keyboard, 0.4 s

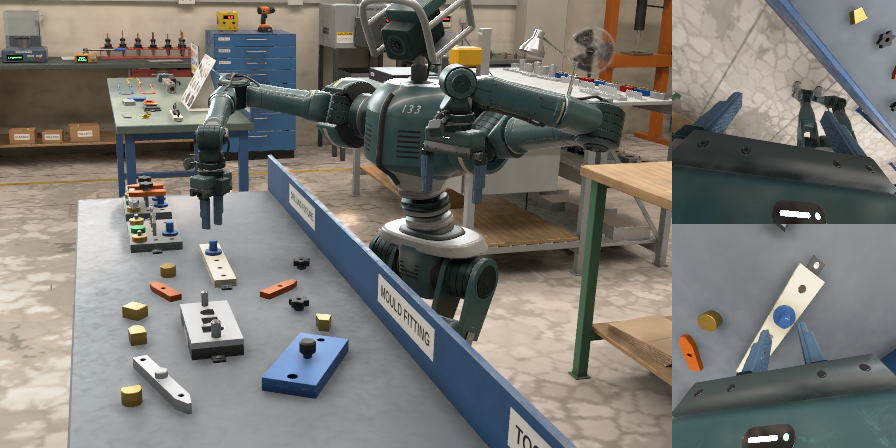R -294 568 1991, -1 100 -1, 48 1 88, 37. L 229 381 1582, 0 100 0, -70 0 72, 110. Base. Camera 666, 0 27 96, 100 -2 0

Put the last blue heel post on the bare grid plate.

R> d1 f2 s1
